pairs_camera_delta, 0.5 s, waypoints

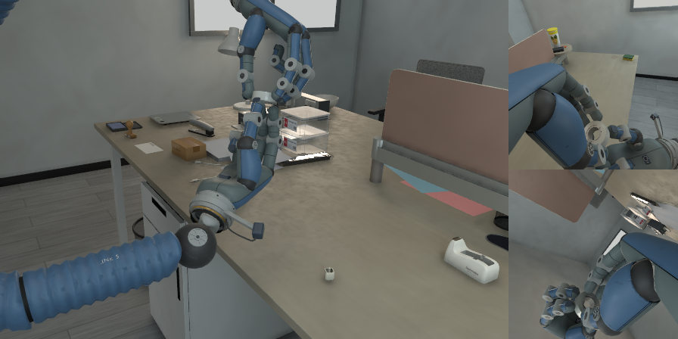R 16 -119 951, 18 -98 2, 36 8 93, 30, tips 27 47 198, 41 102 199, 11 103 199, -19 64 107. L 27 -167 950, -18 98 -1, -91 -16 38, 46, tips 26 -34 198, 43 -106 200, 11 -107 199, -18 -69 90. Camera 625, 2 -93 -37

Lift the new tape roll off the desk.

R: position x=+0 y=-1 z=+0 rotation rx=+0.1 ry=+0.0 rz=+0.0 grip=-7 thumb thumb_x=+0 thumb_y=+5 thumb_z=+0 index index_x=+0 index_y=-4 index_z=+0 middle middle_x=+0 middle_y=+0 middle_z=+0 ring ring_x=+0 ring_y=+0 ring_z=+0 | L: position x=+0 y=+2 z=+0 rotation rx=+0.2 ry=+0.0 rz=+0.1 grip=-15 thumb thumb_x=+1 thumb_y=-15 thumb_z=-2 index index_x=-1 index_y=+9 index_z=-2 middle middle_x=+0 middle_y=+7 middle_z=-2 ring ring_x=+0 ring_y=+0 ring_z=+0
